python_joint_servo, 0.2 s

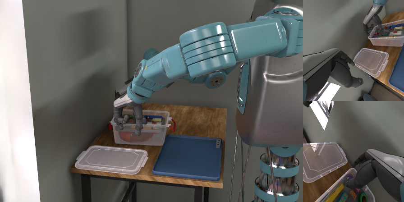R joints 41 12 -40 94 20 -76 20, 544 -55 130, 2 2 -100, 92 39 2, 32, tips 15 15 124, 15 79 125, 6 44 74. L joints 100 61 -116 118 53 -34 54, 467 198 172, -4 -14 -99, -90 43 -3, 32, tips 15 -15 124, 15 -79 126, 6 -44 75. Torso joints 322. Base. Camera 192 1244 598, 19 -94 -30, -98 -20 1
right.servo_j([0.720, 0.218, -0.702, 1.647, 0.350, -1.331, 0.352])
right.gripper.move(0.032)
right.move_thumb(0.015, 0.015, 0.124)
right.move_index(0.015, 0.079, 0.125)
right.move_middle(0.006, 0.044, 0.074)
left.servo_j([1.738, 1.058, -2.032, 2.064, 0.931, -0.601, 0.938])
left.gripper.move(0.032)
left.move_thumb(0.015, -0.015, 0.124)
left.move_index(0.015, -0.079, 0.126)
left.move_middle(0.006, -0.044, 0.075)
torso.move(0.322)
base.move(0.000, 0.000, 0.000)

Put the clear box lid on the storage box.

right.servo_j([0.763, 0.173, -0.778, 1.609, 0.228, -1.384, 0.571])
left.servo_j([1.633, 0.977, -1.971, 1.939, 0.835, -0.597, 1.137])
left.gripper.move(0.031)
left.move_thumb(0.015, -0.014, 0.124)
left.move_middle(0.006, -0.043, 0.074)
